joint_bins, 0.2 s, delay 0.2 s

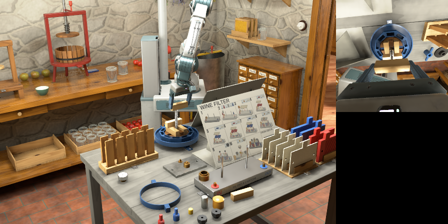R joints 58 24 -39 121 6 53 -45, 17 -360 208, -16 24 -96, -83 -56 0, 93. Torso joints 602. Base. Camera 23 -2160 882, -3 93 -37, 100 3 -2

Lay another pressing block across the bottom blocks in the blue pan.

136 143 137 130 138 111 122 192 128 128 128 128
